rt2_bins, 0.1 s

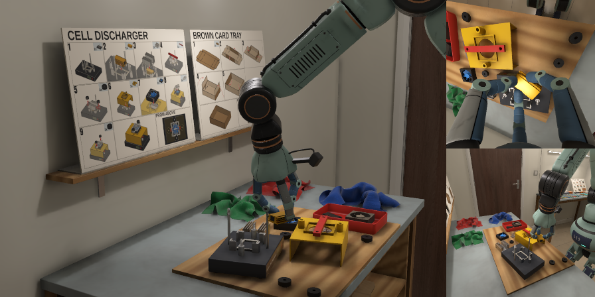R 449 46 141, -9 -30 -95, 30 90 -31, 21, tips 0 -14 143, 20 7 146, -19 6 146. Base. Camera -24 1043 495, 52 -83 -20, -85 -53 -1

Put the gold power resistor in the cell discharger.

0 145 125 131 125 128 153 243 128 128 128 128 128 128 128 128 128 128 128 128
